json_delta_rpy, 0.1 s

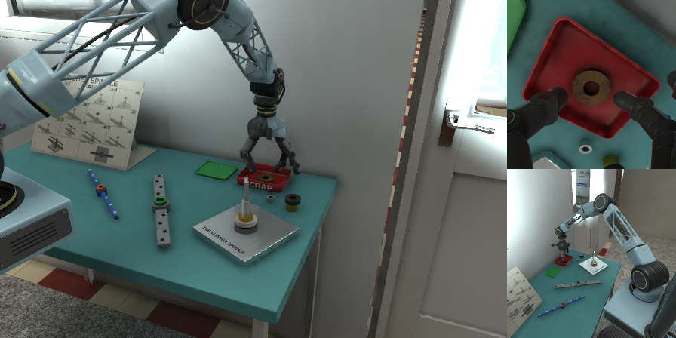R 838 -109 54, 1 0 -100, 68 -73 1, 54, tips 0 -40 176, 30 95 176, 0 37 178, -30 95 176. Camera -197 -794 669, 73 52 -45, 58 -81 1

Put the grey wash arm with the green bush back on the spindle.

{"arm": {"position": {"x": -11.2, "y": 4.7, "z": 9.7}, "rotation": {"roll": 0.1, "pitch": 0.1, "yaw": 0.3}, "grip": 0.40, "index": {"index_x": 0.0, "index_y": 3.1, "index_z": -1.7}, "ring": {"ring_x": 0.0, "ring_y": 4.1, "ring_z": -2.8}}}
